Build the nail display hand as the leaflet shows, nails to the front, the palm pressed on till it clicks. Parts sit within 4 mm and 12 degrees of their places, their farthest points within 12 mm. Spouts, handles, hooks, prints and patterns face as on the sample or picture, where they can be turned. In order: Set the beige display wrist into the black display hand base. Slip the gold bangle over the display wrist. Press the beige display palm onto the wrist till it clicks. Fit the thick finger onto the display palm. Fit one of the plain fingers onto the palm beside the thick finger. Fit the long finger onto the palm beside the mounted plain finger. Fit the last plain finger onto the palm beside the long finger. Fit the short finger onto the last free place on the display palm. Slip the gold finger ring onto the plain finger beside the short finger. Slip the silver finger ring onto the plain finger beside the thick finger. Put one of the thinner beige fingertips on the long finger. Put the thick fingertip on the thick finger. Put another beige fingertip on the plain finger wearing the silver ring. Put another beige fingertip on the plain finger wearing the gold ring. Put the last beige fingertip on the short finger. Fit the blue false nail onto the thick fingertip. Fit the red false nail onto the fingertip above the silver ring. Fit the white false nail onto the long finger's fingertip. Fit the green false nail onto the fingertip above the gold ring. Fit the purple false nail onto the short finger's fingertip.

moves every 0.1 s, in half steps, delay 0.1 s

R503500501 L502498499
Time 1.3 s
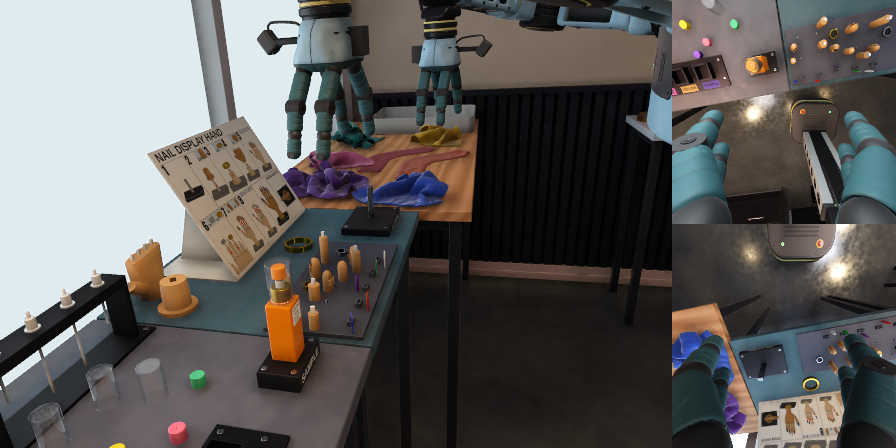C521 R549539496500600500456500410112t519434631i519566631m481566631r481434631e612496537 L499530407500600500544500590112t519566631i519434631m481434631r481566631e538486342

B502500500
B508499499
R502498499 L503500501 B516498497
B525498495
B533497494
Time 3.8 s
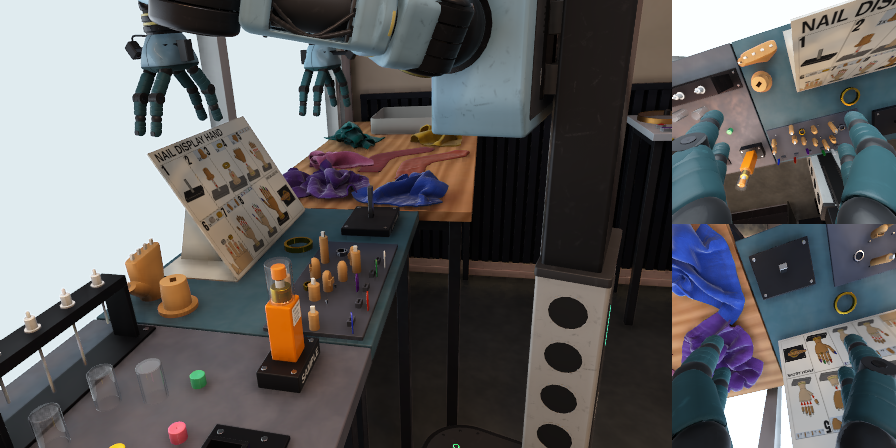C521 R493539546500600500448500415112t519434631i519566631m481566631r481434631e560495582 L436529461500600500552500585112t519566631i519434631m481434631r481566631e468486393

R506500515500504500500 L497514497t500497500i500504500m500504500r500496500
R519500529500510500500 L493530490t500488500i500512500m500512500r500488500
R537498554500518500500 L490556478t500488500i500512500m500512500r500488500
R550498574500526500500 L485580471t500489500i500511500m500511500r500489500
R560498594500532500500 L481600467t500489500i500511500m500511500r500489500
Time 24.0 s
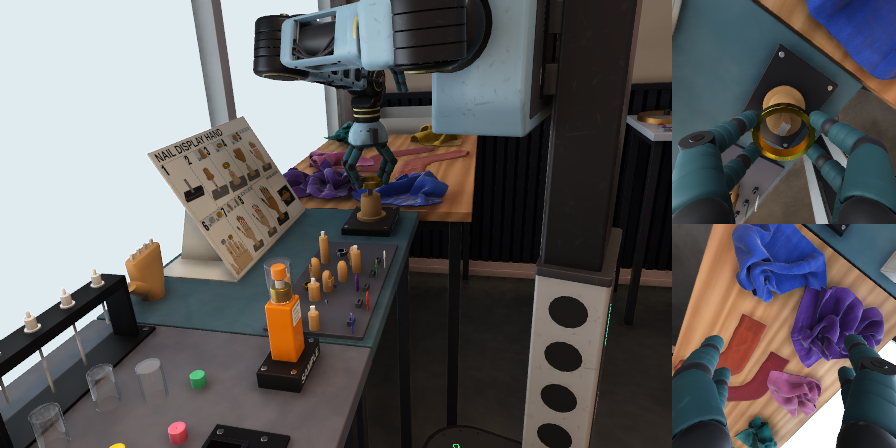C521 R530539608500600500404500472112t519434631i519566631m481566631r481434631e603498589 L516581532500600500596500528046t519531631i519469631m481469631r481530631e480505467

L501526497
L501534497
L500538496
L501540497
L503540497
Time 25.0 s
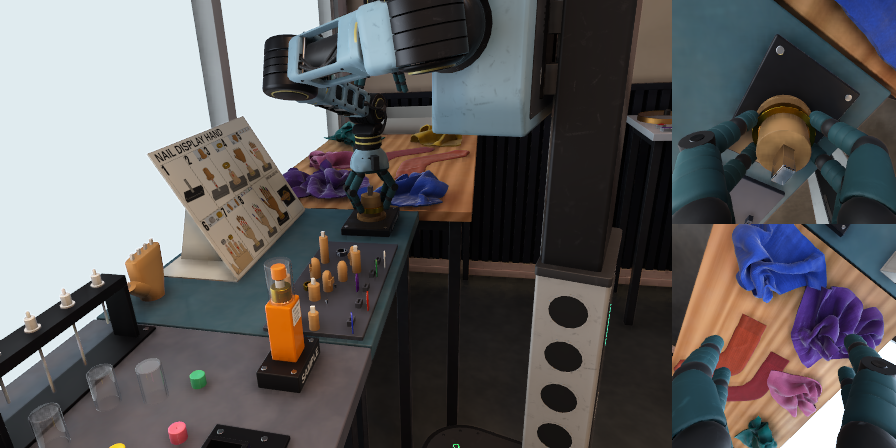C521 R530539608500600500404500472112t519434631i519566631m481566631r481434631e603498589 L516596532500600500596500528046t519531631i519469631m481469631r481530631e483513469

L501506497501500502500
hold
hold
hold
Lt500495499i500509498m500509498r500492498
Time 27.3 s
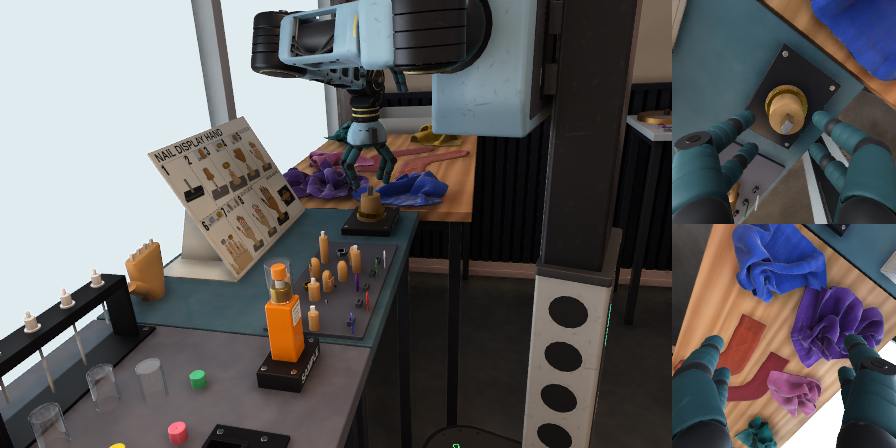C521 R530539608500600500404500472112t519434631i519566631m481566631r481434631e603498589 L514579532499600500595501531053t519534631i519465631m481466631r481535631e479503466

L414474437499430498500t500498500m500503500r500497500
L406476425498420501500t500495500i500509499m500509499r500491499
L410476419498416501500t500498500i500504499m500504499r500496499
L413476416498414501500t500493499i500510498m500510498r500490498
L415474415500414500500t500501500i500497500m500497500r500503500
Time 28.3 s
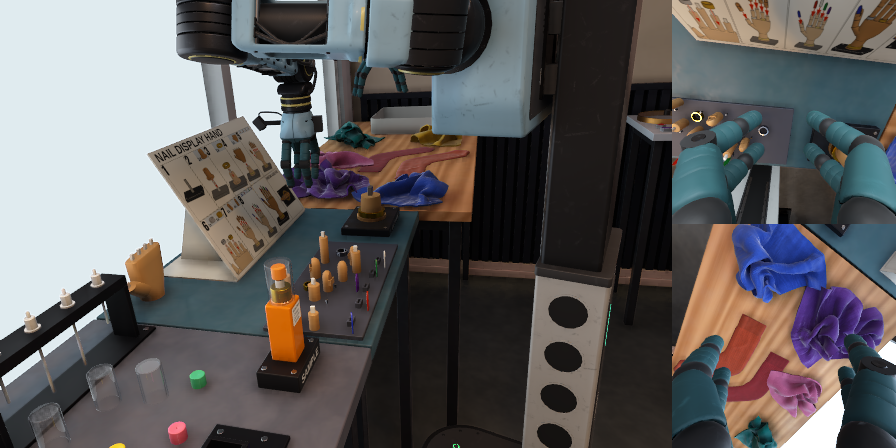C521 R530539608500600500404500472112t519434631i519566631m481566631r481434631e603498589 L478568500500600500511500599042t519529631i519471631m481471631r481529631e462495427

L406474404497414499500
L402476405498416501500
L398478405498418501500
L393482409498420501500
L390486413498422501500
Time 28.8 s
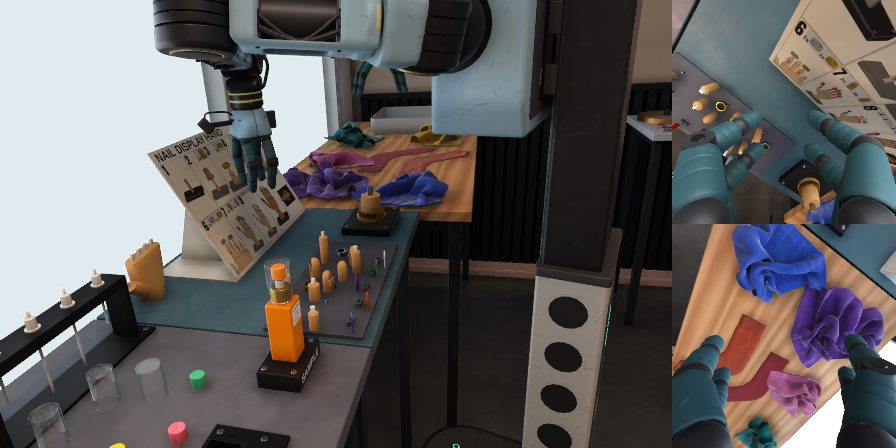C521 R530539607500600500404500472112t519434631i519566631m481566631r481434631e603498589 L458562481500600501450500587043t519529631i519471631m481471631r481529631e463493405

L388490418498426501500
L385494426498430501500
L384500433498436501500
L383508442498440501500e496502511
L384516454499446503500
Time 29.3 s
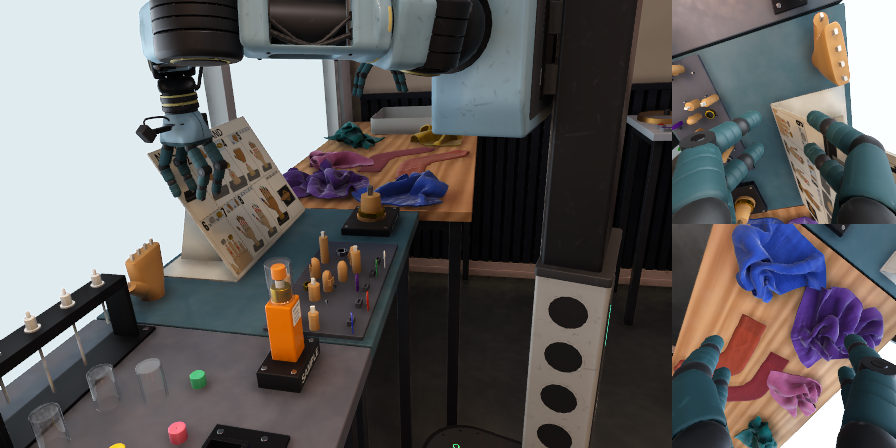C521 R529539607500600500404500472112t519434631i519566631m481566631r481434631e603498589 L433560464501600500412500548043t519529631i519471631m481471631r481529631e466494395

L386524469499452503500
L403528488499464503500
L429528503499478503500
L457522512499488503500
hold
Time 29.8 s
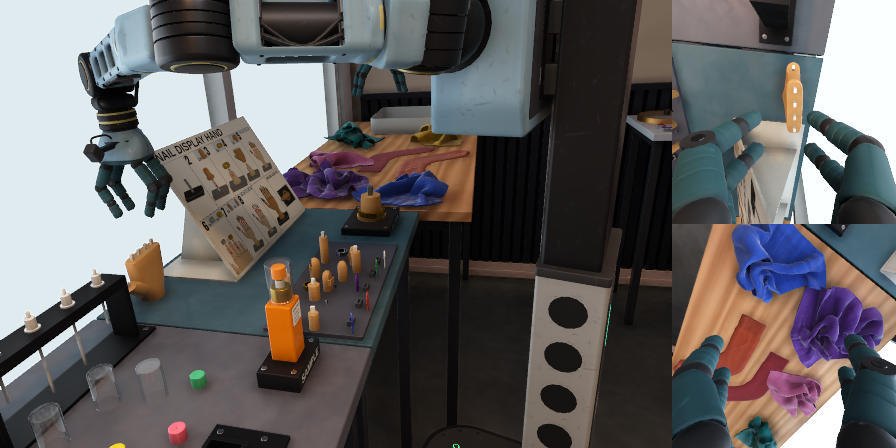C521 R529539607500600500404500472112t519434631i519566631m481566631r481434631e603498589 L412564458501600500402501519043t519529631i519471631m481471631r481529631e463496404

hold
hold
hold
hold
L502516499
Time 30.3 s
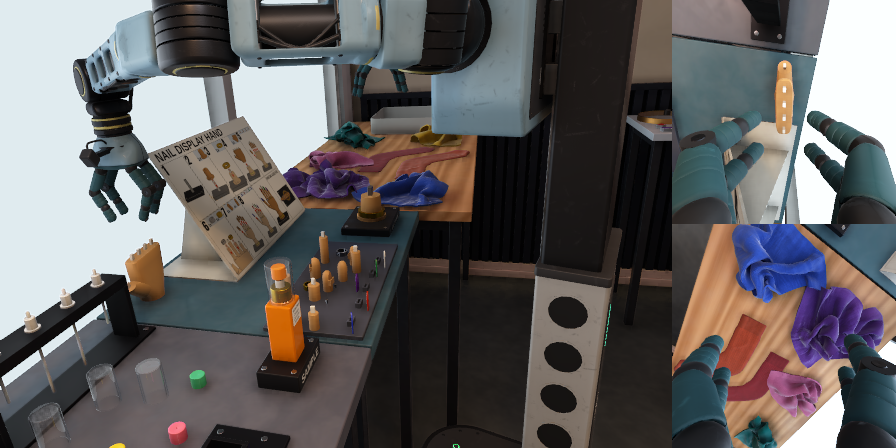C521 R530539607500600500404500472112t519434631i519566631m481566631r481434631e603498589 L408566460500600500401500515043t519529631i519471631m481471631r481529631e463497407

L502536499
L502560499
L502572499
L504570498
L504560498
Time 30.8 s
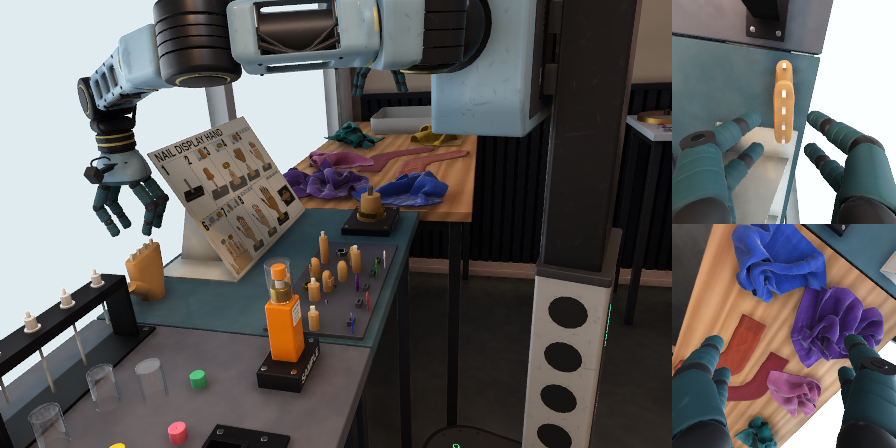C521 R529539607500600500404500472112t519434631i519566631m481566631r481434631e603498589 L408575460500600500401500515043t519529631i519471631m481471631r481529631e462501409

L504550498
L501544497
L501540497
L502536499
L502524499
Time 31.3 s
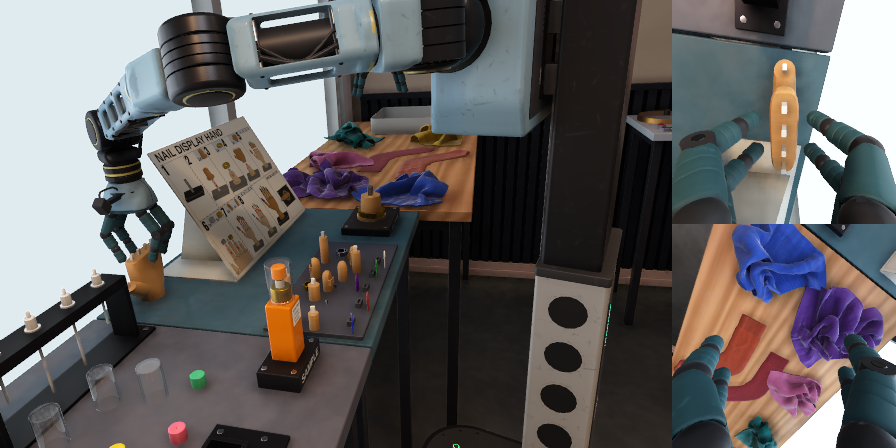C521 R529539607500600500404500472112t519434631i519566631m481566631r481434631e603498589 L408586460500600500401500515043t519529631i519471631m481471631r481529631e462506411

hold
hold
Lt500495500i500504500m500505500r500495500
hold
Lt500495500i500504500m500505500r500495500
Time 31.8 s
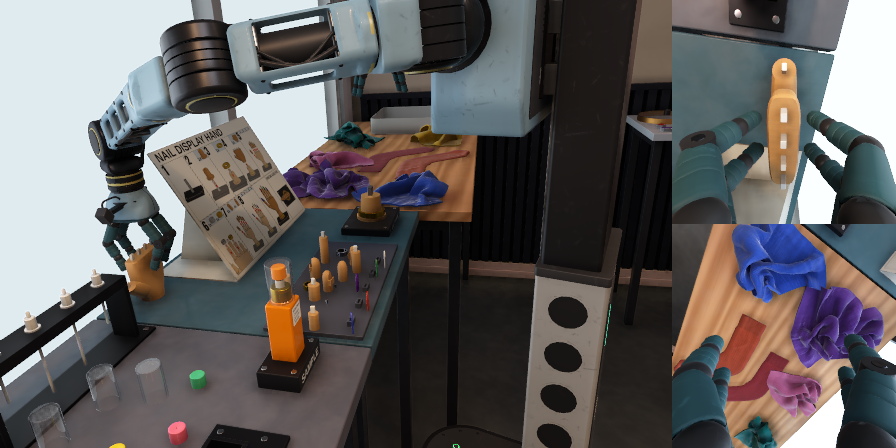C521 R529539607500600500404500472112t519434631i519566631m481566631r481434631e603498589 L408590460500600500401500515041t519529631i519471631m481472631r481529631e462508412

Lt500495500i500504500m500505500r500495500
Lt500495500i500504500m500505500r500495500
Lt500495500i500504500m500505500r500495500
Lt500495500i500504500m500500499r500495500
Lt499500500i500501501m500499500r500501500
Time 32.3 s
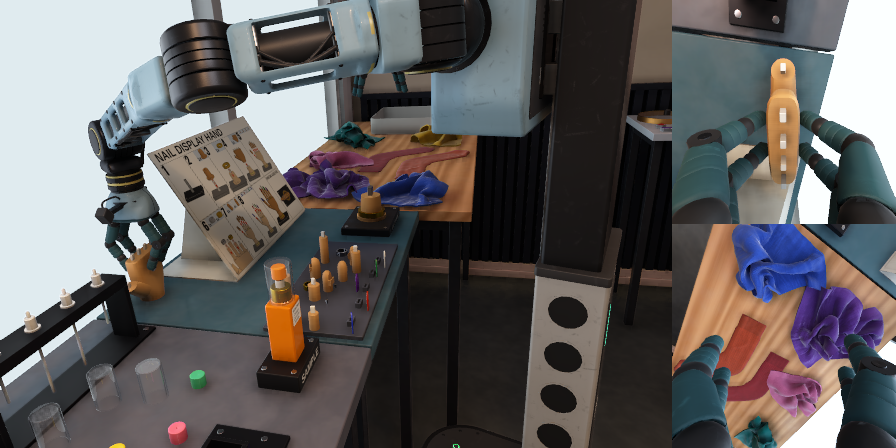C521 R529539607500600500404500472112t519434631i519566631m481566631r481434631e603498589 L408590460500600500401500515028t519521631i519477631m481478631r481522631e462508412

Lt500487495i500518494m500520493r500481493
L503500497t500476488i500536481m500539480r500465481
Lt500467481i500546468m500548467r500454468
Lm500546467
Lt500469482
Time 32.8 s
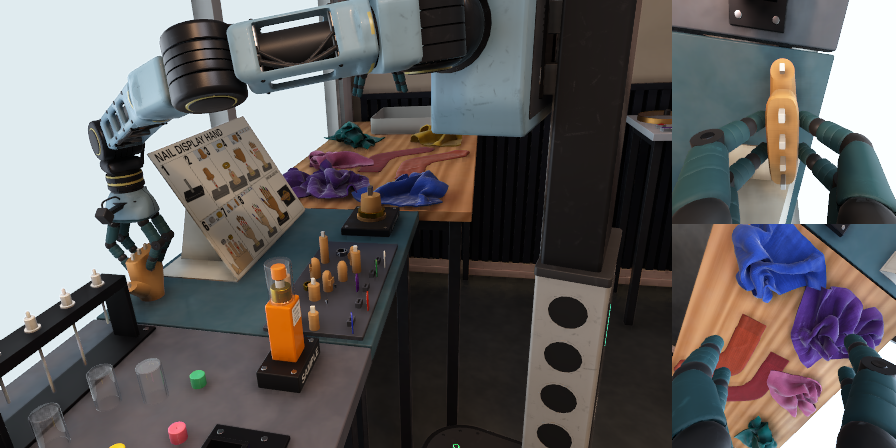C521 R529539607500600500404500472112t519434631i519566631m481566631r481434631e603498589 L408590460500600500401500515023t519518630i519479631m481480631r481519631e462508412

hold
Lr500456469
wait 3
L502484499
L504470498
L508454494
L521448484500502500500
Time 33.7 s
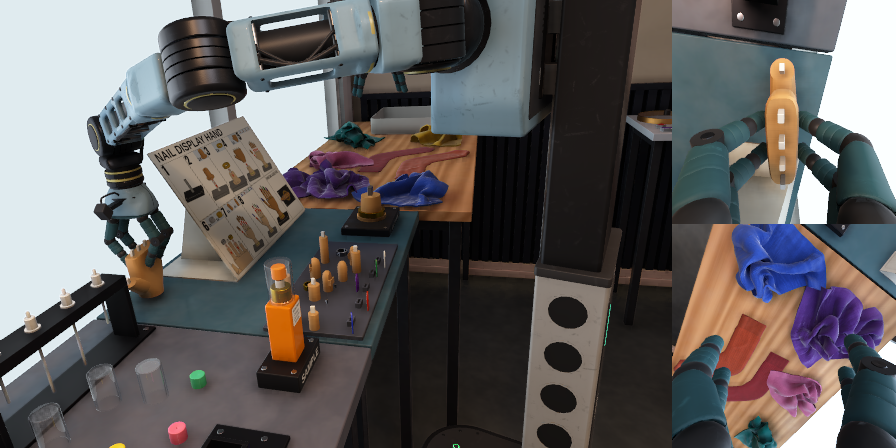C521 R529539607500600500404500472112t519434631i519566631m481566631r481434631e603498589 L408587460500600500401500515022t519518630i519479631m481480631r481519631e462507411

L548442475e510462439
L577440466500504500500e521462419
L604444474500504500500e528464414
L622450488499506498500
L624460509501506497500
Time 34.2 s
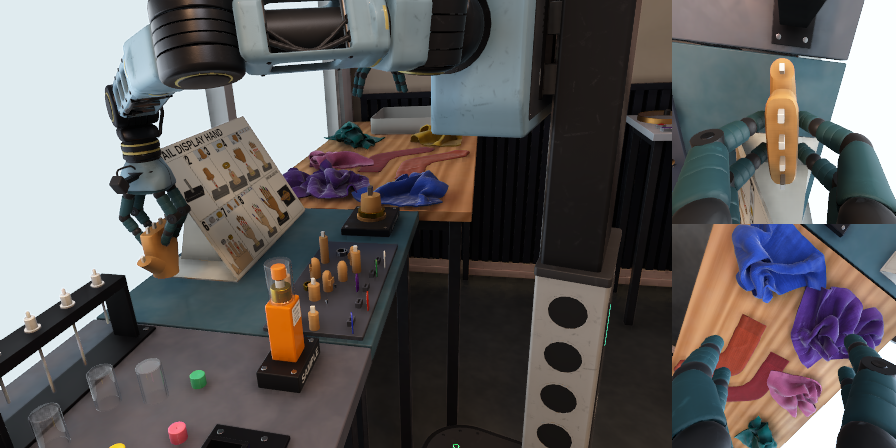C521 R529539607500600500404500472112t519434631i519566631m481566631r481434631e603498589 L422575455499600500402499517022t519518630i519479631m481480631r481519631e465499397

L622468525500506496500
L619474542t500470483
L620476555499506498500
L620478565499506498500
L621480572501506497500e480482550
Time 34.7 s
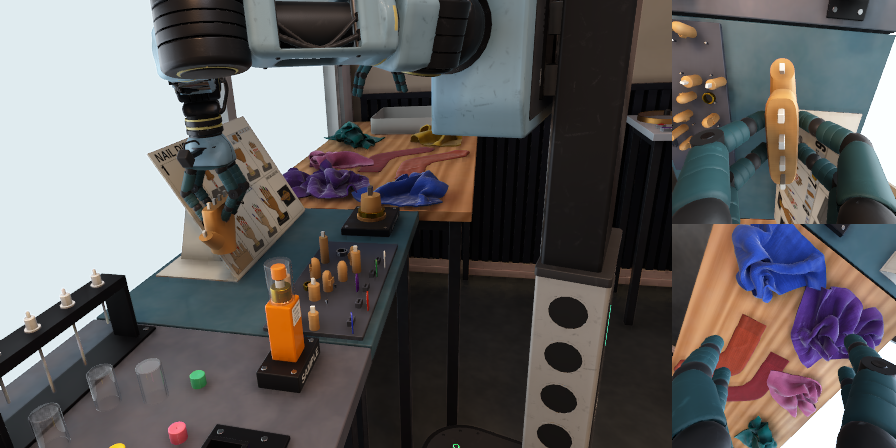C521 R529539607500600500404500472112t519434631i519566631m481566631r481434631e603498589 L447569462499600500402499521022t519518630i519479631m481480631r481519631e468497390

L619482577501504497500
L617482582501504497500
L612484587501504497500
L611484589501506497500
L608484593
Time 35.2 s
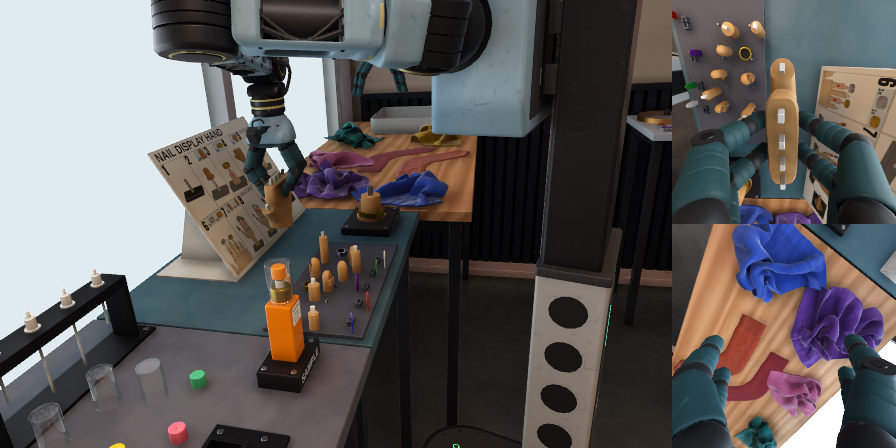C521 R529539607500600500404500472112t519434631i519566631m481566631r481434631e603498589 L472565480500600500403500525022t519518630i519479631m481480631r481519631e464493403

L608484593501504497500e494488627
L607484595501504497500e503484627
L603486597
L600488600501504497500
L596490604
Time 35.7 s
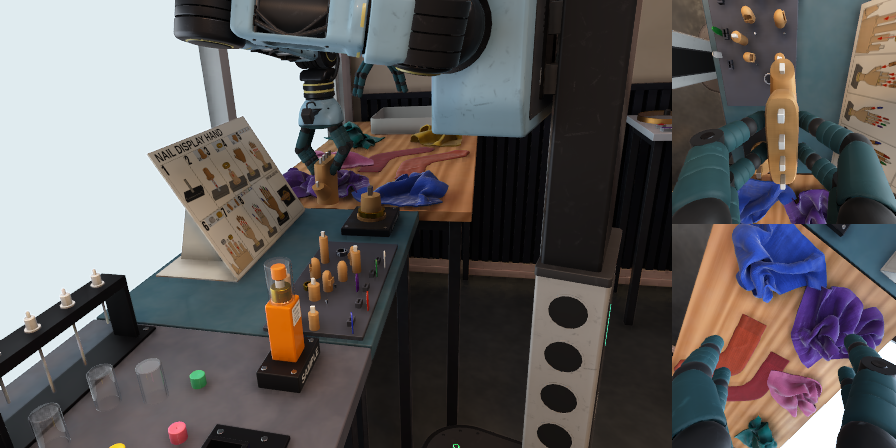C521 R530539608500600500404500472112t519434631i519566631m481566631r481434631e603498589 L494562500500600500404500528022t519518630i519479631m481480631r481519631e463490430

L590496607
L581502606502502499500
L567508599
L554512590
L537514571
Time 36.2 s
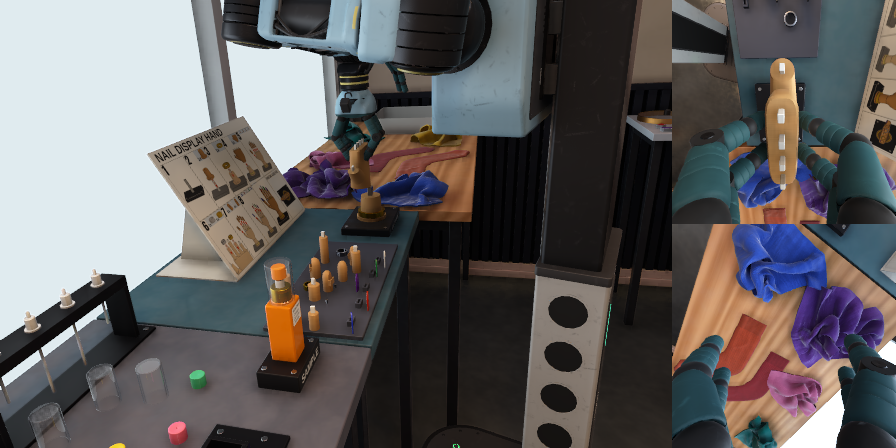C521 R530539608500600500404500472112t519434631i519566631m481566631r481434631e603498589 L511562523501600499404501529022t519518630i519479631m481480631r481519631e472492456

L526512554
L515508530
Lt500471484i500545468r500456468
hold
hold
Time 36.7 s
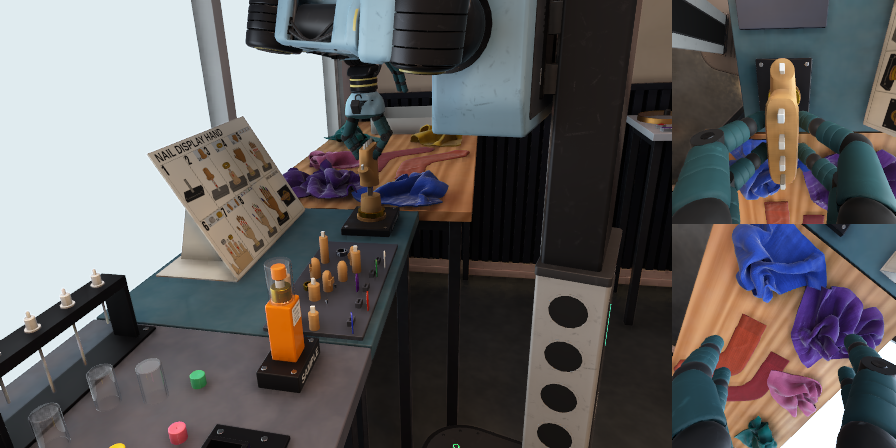C521 R530539608500600500404500472112t519434631i519566631m481566631r481434631e603498589 L515565532501600500404501529022t519518630i519479631m481480631r481519631e479495466

hold
L501500497
L502504499
L501508497
L501510497
L500510496
